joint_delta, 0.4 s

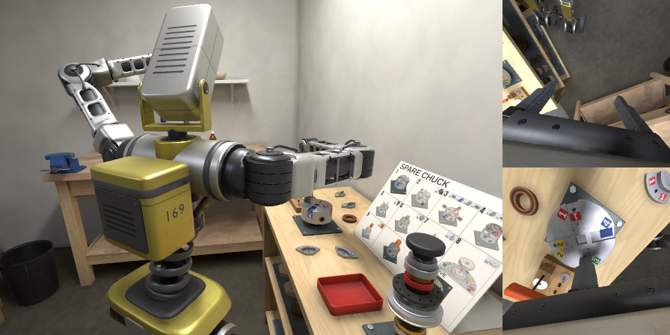R joints 85 26 -90 72 86 -87 -36, 540 -141 99, 0 0 -100, -99 13 0, 0. L joints -3 131 30 101 136 -101 29, 331 316 411, 0 0 -100, 0 100 0, 110. Torso joints 435. Base. Camera -373 -436 509, 82 49 -28, 51 -86 -3

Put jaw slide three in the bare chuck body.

R522498513502511470503500 B500500500
